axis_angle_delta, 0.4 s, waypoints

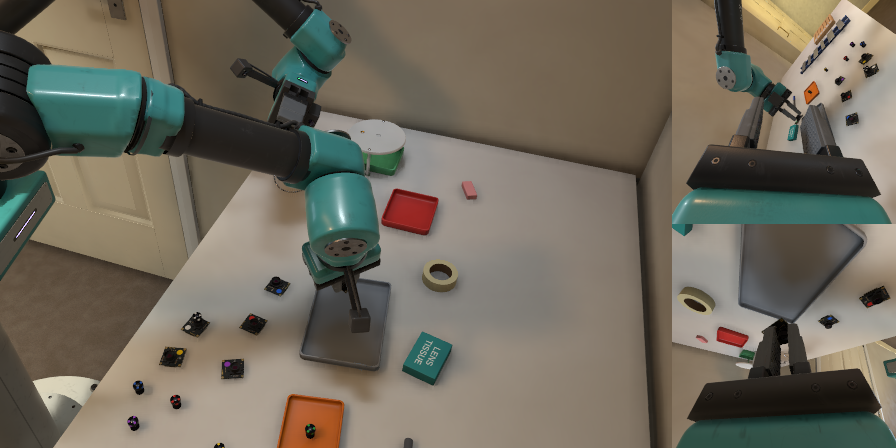R 752 -41 107, -1 38 -93, -87 -46 -18, 13. L 639 142 222, 0 -100 0, -38 0 -92, 48. Camera 789 -651 765, -6 74 -67, 99 10 3

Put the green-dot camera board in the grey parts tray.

right position: 1.3 0.3 -6.8; rotation: -1.00 -0.04 0.02 21.9; gripper: 0.0
left position: 0.0 -0.1 0.0; rotation: -0.30 0.53 -0.80 0.1
